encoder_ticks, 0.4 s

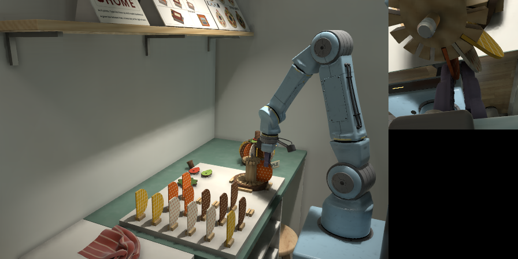R joints 20 10 -5 137 -5 37 -37, 360 -126 118, 5 1 -100, 0 -100 -1, 10. Torso joints 453. Base. Camera 47 1084 581, 45 -86 -26, -89 -46 0
2270,2158,1994,3603,1994,2464,1624,10,453,0,0,2048

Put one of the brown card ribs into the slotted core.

2268,2154,1994,3603,1992,2467,1627,9,453,0,0,2048
